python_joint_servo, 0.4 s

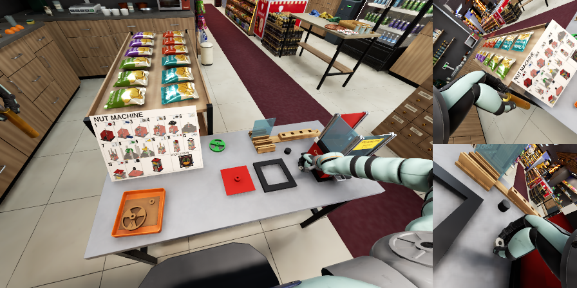R joints 35 78 -77 79 32 -19 86, 436 -526 12, 0 0 -100, 96 -27 0, 16, tips 13 23 104, 18 53 105, 3 50 105. L joints 85 97 -68 98 122 -72 27, 500 399 432, 0 0 -100, -97 26 0, 12, tips 13 -25 105, 18 -52 105, 3 -49 105. Torso joints 304. Base. Head -12 45. Camera 106 -16 671, 64 -15 -75, -21 -98 1
right.servo_j([0.612, 1.356, -1.339, 1.387, 0.562, -0.337, 1.501])
right.gripper.move(0.016)
right.move_thumb(0.013, 0.023, 0.104)
right.move_index(0.018, 0.053, 0.105)
right.move_middle(0.003, 0.050, 0.105)
left.servo_j([1.485, 1.699, -1.185, 1.705, 2.131, -1.256, 0.475])
left.gripper.move(0.012)
left.move_thumb(0.013, -0.025, 0.105)
left.move_index(0.018, -0.052, 0.105)
left.move_middle(0.003, -0.049, 0.105)
torso.move(0.304)
base.move(0.000, 0.000, 0.000)
head.move(-0.208, 0.787)

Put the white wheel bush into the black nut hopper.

right.servo_j([0.625, 1.366, -1.350, 1.399, 0.581, -0.341, 1.493])
right.gripper.move(0.000)
right.move_thumb(0.014, 0.035, 0.101)
right.move_index(0.018, 0.045, 0.104)
right.move_middle(0.003, 0.048, 0.104)
left.servo_j([1.486, 1.699, -1.184, 1.705, 2.132, -1.258, 0.477])
left.gripper.move(0.000)
left.move_thumb(0.015, -0.040, 0.100)
left.move_index(0.017, -0.039, 0.101)
left.move_middle(0.004, -0.045, 0.103)
head.move(-0.206, 0.787)
